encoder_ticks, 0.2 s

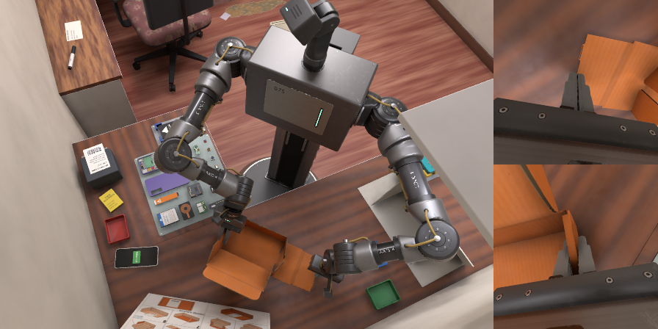R joints 83 5 -117 107 -73 -51 13, 521 -67 31, 60 2 -80, 3 -100 0, 9. L joints 91 41 -119 107 -58 -7 -25, 478 288 28, 3 -8 -100, 4 -100 8, 0. Torso joints 782. Base. Camera 835 137 1352, -42 -18 -89, -44 90 3
2993,2103,714,3261,1216,1471,2200,9,3081,2518,693,3261,1393,1973,1763,0,782,0,0,2048

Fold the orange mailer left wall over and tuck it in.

2987,2100,707,3257,1216,1454,2206,0,3086,2498,678,3240,1355,1976,1765,5,782,0,0,2048
